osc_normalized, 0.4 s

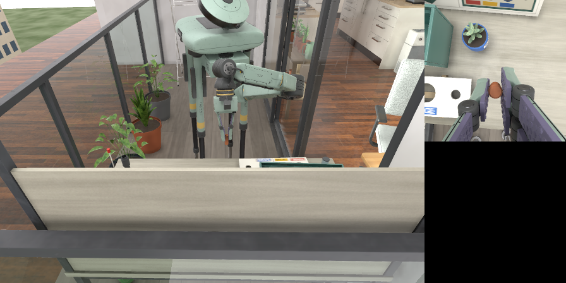R 649 -156 221, 35 -7 -94, -21 -98 0, 12. Base. Camera 1439 -415 807, -78 20 -59, 27 96 -3

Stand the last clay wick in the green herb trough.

[0.251, 0.528, -0.116, -0.011, 0.004, 0.147, 1.00, 0.000, 0.000, 0.000]
